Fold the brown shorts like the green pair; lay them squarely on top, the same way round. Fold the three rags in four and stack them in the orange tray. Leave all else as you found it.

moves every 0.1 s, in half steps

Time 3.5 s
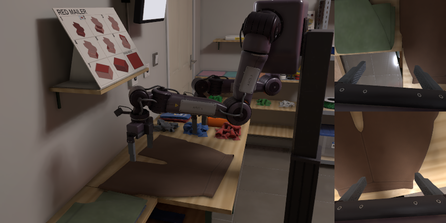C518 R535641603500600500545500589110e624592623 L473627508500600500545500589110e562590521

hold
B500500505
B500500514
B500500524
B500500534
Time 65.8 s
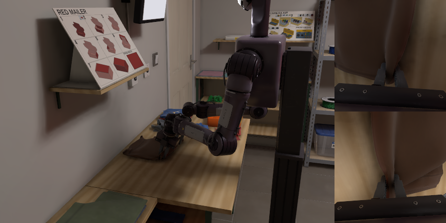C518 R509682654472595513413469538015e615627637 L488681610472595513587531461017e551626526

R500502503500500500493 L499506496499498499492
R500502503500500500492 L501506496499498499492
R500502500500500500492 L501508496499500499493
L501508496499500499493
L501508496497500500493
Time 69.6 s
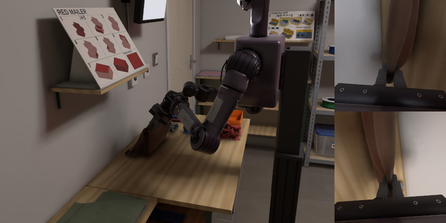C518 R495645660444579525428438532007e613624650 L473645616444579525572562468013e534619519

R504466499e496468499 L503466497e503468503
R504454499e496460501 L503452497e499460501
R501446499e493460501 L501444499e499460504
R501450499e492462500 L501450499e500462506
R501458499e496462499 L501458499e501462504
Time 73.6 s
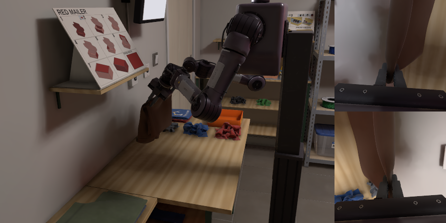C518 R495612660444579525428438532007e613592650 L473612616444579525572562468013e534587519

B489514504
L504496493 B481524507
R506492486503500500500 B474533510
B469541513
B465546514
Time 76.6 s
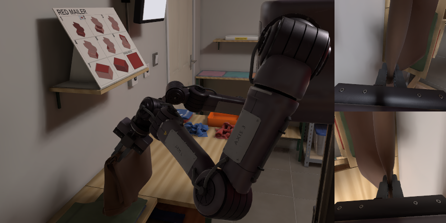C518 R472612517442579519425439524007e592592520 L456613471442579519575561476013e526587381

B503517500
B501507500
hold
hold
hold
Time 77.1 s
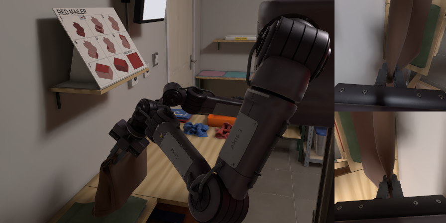C518 R471612514442579519425438525007e590592516 L454612468441579519575562475013e524587377

hold
hold
hold
hold
hold
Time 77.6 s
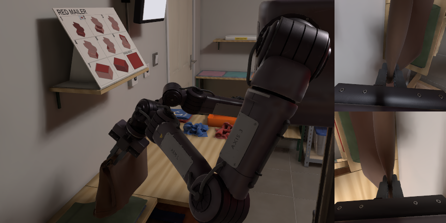C518 R471613513442579519425439524007e590592516 L454613468441579519575562475013e525587377

hold
hold
hold
hold
hold
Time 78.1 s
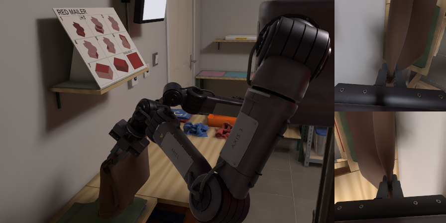C518 R471612514442579519425438525007e590592516 L454612468441579519575562475013e525587377

hold
hold
hold
hold
hold
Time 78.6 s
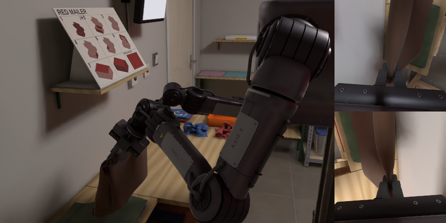C518 R471612514442579519425439525007e590592516 L454612468441579519575562475013e525587377

hold
hold
hold
hold
hold
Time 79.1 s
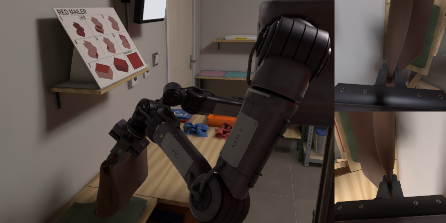C518 R471612514442579519425439525007e590592516 L454612468441579519575562475013e525587377

hold
hold
hold
hold
hold
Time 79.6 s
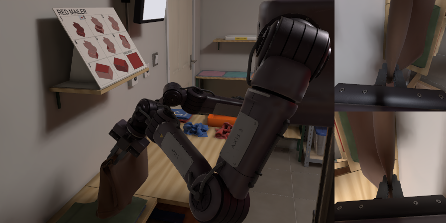C518 R471612514442579519425439525007e590592516 L454612468441579519575562475013e525587377

hold
hold
hold
hold
hold
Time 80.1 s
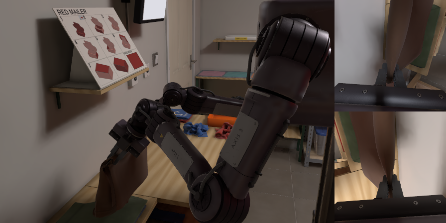C518 R471612514442579519425439525007e590592516 L454612468441579519575562475013e525587377

hold
hold
hold
hold
R495498497 L495498497
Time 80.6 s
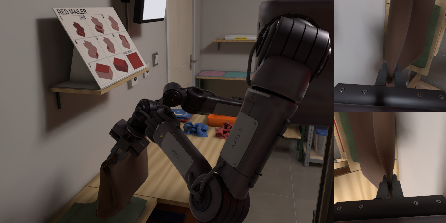C518 R471612514442579519425439525007e590592516 L454612468441579519575562475013e525587377

R485498494501500502500 L485498494501500502500
R477498493501500504500 L478498492501500504500
R471496493501500504500 L473498491
R464496490502500506500 L464498490502498506500
R457498491502500506500 L457498491502498506500
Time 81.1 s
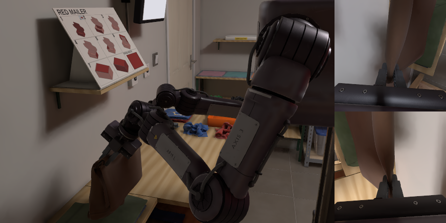C518 R464612512440577520426437524007e583592517 L448612467440578519574563476013e524587378

R448498490502498506500 L448498490503500507500
R443498492503498507500 L445498493503500507500
R442498495503498507500 L442498495503500507500
R442498498502500509500 L442498501502500509500
R444500504502500509500 L444500504502498509500
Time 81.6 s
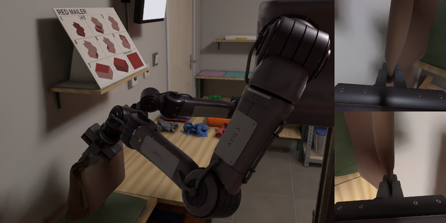C518 R447613511435573521431432522007e570590516 L431613465435573521569569477013e521586382

R443500509503498507500 L444500507503498507500
R443500512503498507500e453488483 L443500512503500507500
R441502516502500509500 L443502515502500509500
R443506518502500509500 L444504517502500509500
R445508518502500509500 L445506518503500507500
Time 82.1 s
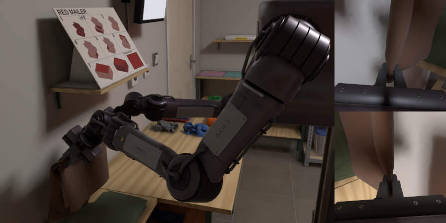C518 R430615514430568522435427520007e558586513 L414615469430568521565573479013e513581389

R453508517503500507500 L454508516503500507500
R463510514502500506500 L464510513502500506500
R475512510501500504500 L473512508501500504500
R482514507501500504500 L484514505501500504500
R487518503 L490518503
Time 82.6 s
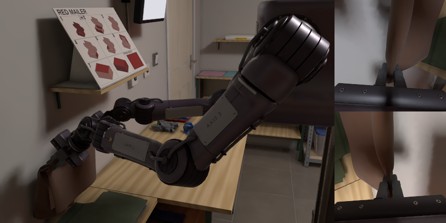C518 R419619518427564523438424519007e550582512 L403619473427565522561576480013e508577396

R491520502 L491520502
R494520502 L494516499
R497514502 L497514500
hold
R504498499
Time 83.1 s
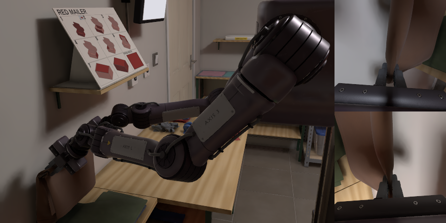C518 R417624519427564523439423519007e548581511 L401624473427564522561577481013e508576399

hold
R504498499
hold
hold
hold
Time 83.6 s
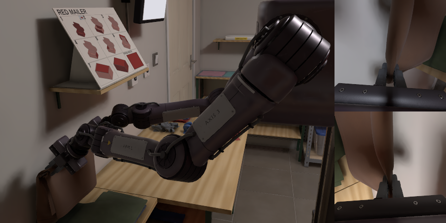C518 R417624519427564523439423519007e548581511 L401624473427564522561577481013e508576399

hold
hold
R504496499
hold
hold
hold
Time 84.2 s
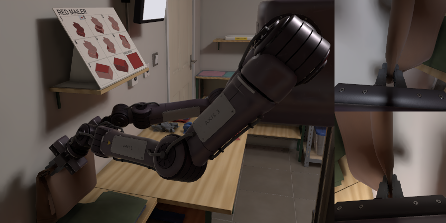C518 R417624519427564523439423519007e548581511 L401624473427564522561577481013e508576399

R509502498 L509504495
R515508496500500500500 L516510495500500500500
R522516493499500498500 L522518493500500497500
R529522492500500497500 L528524490
R535532490500500497500 L534530488499500498500
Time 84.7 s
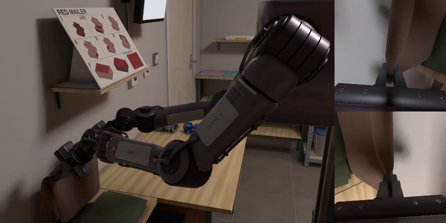C518 R422629517428566523437425519007e552583511 L406629472428566522563575480013e510578397

R537534488499500498500 L538534487499500498500e522516495
R538536487499500498500 L538534487499500496500e522516495
R540536489499500496500 L540536489
R540536489499500496500 L538536487499500498500
R537536488 L538536487499500496500
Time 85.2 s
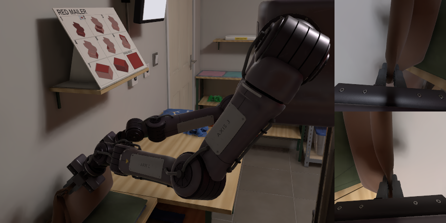C518 R432640514430569522435427521007e559587511 L417639469430568522565573479013e516583393

R537536488500500497500 L538536487499500496500
R537536488499500496500 L537538488
R538538487 L537538488500500497500
R538538487500500497500 L537536488499500496500
R538538490499500496500e516508488 L537538488499500496500
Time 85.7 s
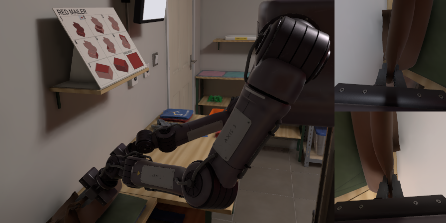C518 R441649511433571521433429521007e566590511 L426649466433571521568571479013e522586389

R537538491499500496500 L536540487499500496500
R535538490498500497500 L536540487498500497500
R534538488499500496500 L536538487498500497500
R535538490499500496500 L537538488499500496500
R535534490 L535534490499500496500
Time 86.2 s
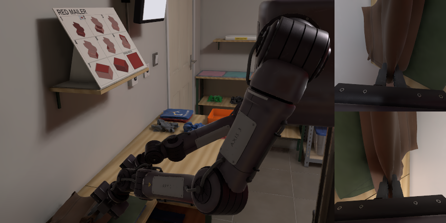C518 R451660508436574520430432522007e571592509 L435661463436574520570568478013e526589387

R534532491500500497500 L532530489
R531528491499500496500 L531526491499500498500
R528522490 L529524492499500496500
R527518492499500498500 L525520493
R521516494500500497500 L521516494
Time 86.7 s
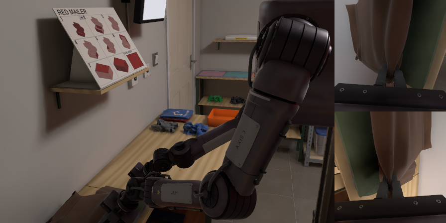C518 R459668506437575520428434523007e576593508 L444669460438576520572565477013e530590386

R519514495500500497500 L519514495499500498500
R516512495 L516510495
R513508497499500498500 L512506496
L506504498
hold
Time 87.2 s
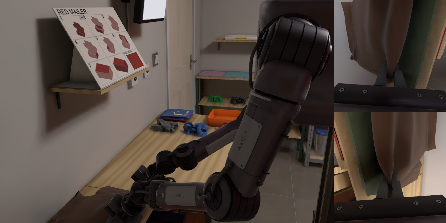C518 R462671505438576519427435523007e578593508 L446671459438576520572565477013e532591385

L502500499
hold
hold
R507498497 L506498495
R513494494500500500515 L512496493499498498511
R513494494 L513496494
